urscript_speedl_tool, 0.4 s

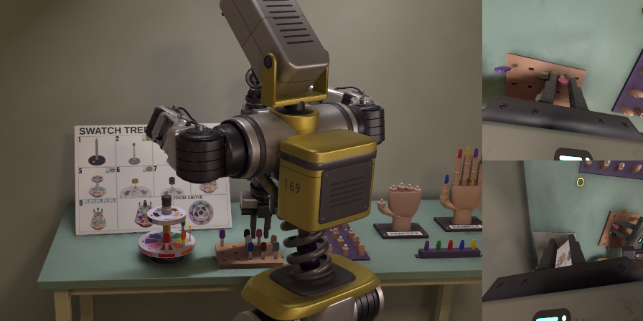R 58 542 1810, 0 100 0, 41 0 -91, 24. L 70 721 1592, -2 98 17, 99 0 11, 24. Base. Camera 774, 1 31 95, 100 -3 0

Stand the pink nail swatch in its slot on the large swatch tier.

speedl(in_tool([0.000, 0.000, 0.000, 0.00, 0.00, 0.00]), a=5) # right
rq_move(200) # right
speedl(in_tool([0.000, 0.000, 0.000, 0.00, 0.00, 0.00]), a=5) # left
rq_move(223) # left
set_base([0.000, 0.000, 0.000])
